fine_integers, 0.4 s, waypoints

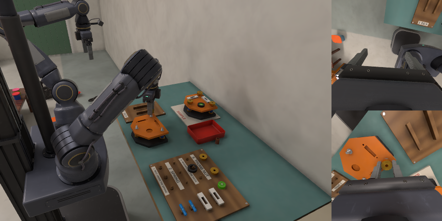R 416 27 84, 0 0 -100, 56 83 0, 30. L 203 382 276, 0 0 -100, 10 -100 0, 110. Base. Camera 107 -821 663, 35 77 -54, 91 -40 2
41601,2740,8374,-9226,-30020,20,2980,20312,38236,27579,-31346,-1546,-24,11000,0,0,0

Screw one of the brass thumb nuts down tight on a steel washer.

41551,2698,7175,-9223,-30025,-44,2034,20309,38234,27579,-31339,-1546,-33,11000,-2,3,1
